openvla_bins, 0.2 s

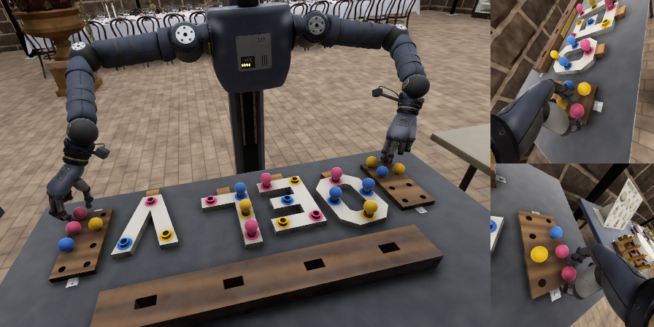R -467 132 748, 6 82 57, -53 51 -68, 39, tips 15 20 124, 24 74 125, 7 74 125, -10 40 66, -21 40 59. L 467 -27 868, 6 82 57, 54 -51 67, 39, tips 14 -20 124, 24 -74 126, 6 -74 125, -10 -40 66, -22 -39 60. Base. Camera 553, -6 -82 -57

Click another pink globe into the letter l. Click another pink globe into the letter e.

128 128 128 128 128 128 104 128 128 128 128 128 128 128 128 128 128 128 128 128 128 128 128 131 130 128 128 128 105 128 128 128 128 128 128 128 128 128 128 128 128 128 128 128 128 128 128
